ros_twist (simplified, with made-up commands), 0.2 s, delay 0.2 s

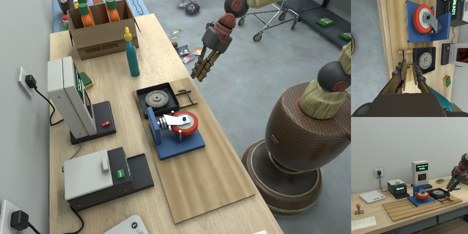R 583 -163 137, 50 6 -86, 86 -2 50, 17. Camera 890 508 754, -19 -61 -77, -94 33 -3

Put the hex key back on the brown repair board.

twist: {linear: {x: -0.013, y: 0.002, z: 0.089}, angular: {x: 0.04, y: -0.01, z: -0.01}}
gripper: {position: 0.067}
